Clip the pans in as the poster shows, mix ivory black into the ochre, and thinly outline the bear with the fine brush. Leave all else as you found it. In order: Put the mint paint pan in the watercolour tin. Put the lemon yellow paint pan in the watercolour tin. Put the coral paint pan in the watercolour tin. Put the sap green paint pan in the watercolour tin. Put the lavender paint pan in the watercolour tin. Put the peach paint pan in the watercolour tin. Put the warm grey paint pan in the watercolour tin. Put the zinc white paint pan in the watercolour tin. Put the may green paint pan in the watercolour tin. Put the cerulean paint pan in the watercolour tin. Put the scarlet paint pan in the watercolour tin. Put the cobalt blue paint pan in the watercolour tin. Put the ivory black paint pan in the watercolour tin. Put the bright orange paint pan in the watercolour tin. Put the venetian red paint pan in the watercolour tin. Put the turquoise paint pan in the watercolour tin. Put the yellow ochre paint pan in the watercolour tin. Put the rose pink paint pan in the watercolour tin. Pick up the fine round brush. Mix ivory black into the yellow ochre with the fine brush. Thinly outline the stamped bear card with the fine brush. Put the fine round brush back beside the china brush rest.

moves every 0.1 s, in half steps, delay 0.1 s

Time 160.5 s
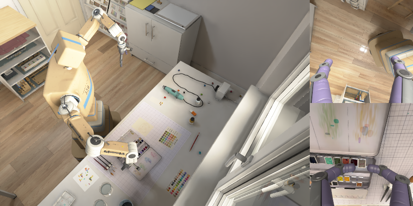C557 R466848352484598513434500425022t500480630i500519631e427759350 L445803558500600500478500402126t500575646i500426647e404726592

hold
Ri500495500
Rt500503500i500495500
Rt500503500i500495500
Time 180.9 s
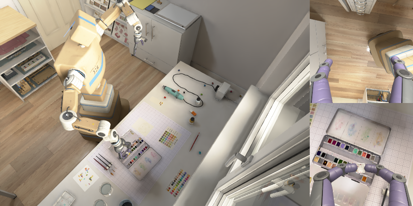C557 R467827362539590483461500408013t500484630i500514631e387754386 L474803590500600500455500411126t500575646i500426647e443727633

R483524517501522502500
R477536522501530502500
R475542525500536500500
R474548527500538500500
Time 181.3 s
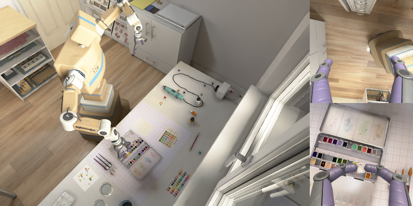C557 R463833365535591478447500415013t500484630i500514631e386756386 L474803590500600500455500411126t500575646i500426647e443727633

R476546527500536500500
R482538520500526500500
R488526513499518498500
R494512507
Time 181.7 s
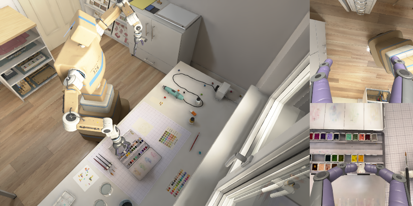C557 R459843369529591470428500430013t500484630i500514631e389758386 L475803590500600500455500411126t500575646i500426647e443727632

hold
hold
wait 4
R498506501
R498514501
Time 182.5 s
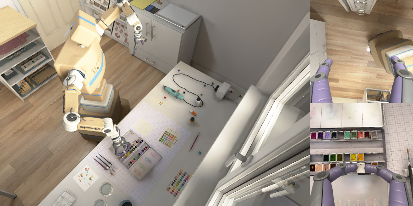C557 R459844369529590469428500431013t500484630i500514631e389758386 L474803590500600500455500411126t500575646i500426647e443727632

R498516501
R498510501
hold
hold
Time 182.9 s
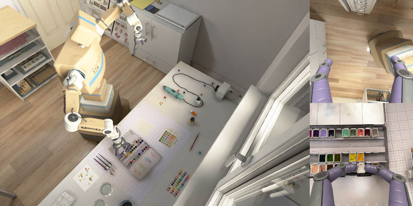C557 R459847369529591469428500431013t500484630i500514631e390759386 L475803590500600500455500411126t500575646i500426647e443727632

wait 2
Rt500501500i500499500
Rt500498500i500502500
Rt500497500i500503500
hold
Rt500499500i500503500
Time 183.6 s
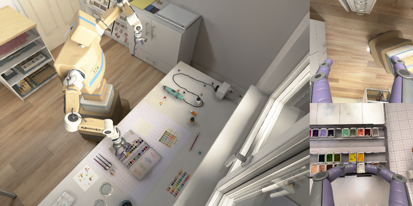C557 R459848369529591469428500431016t500482630i500515631e390759386 L474803590500600500455500411126t500575646i500426647e443727632

hold
Rt500501500i500501500
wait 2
R499492503t500502499i500497499
R499490503t500504498i500495497
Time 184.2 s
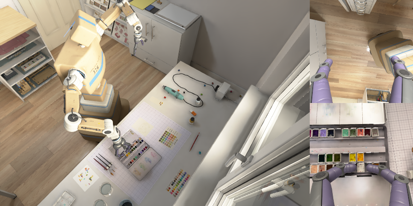C557 R459847369529591469428500431018t500482630i500517631e390759386 L474803590500600500455500411126t500575646i500426647e443727632

R497490503t500505500i500495500
R497494503i500496501
Rt500503501
R499496503t500500499i500498499
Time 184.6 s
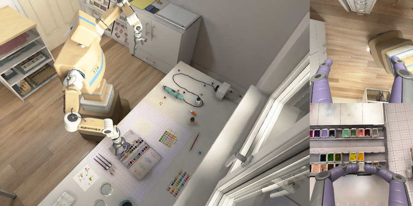C557 R459847370529590469428500431009t500487630i500512631e389759386 L474803590500600500455500411126t500575646i500426647e443727632

R499496503t500503500i500495500
Rt500504500i500495500
hold
Rt500504500i500495500
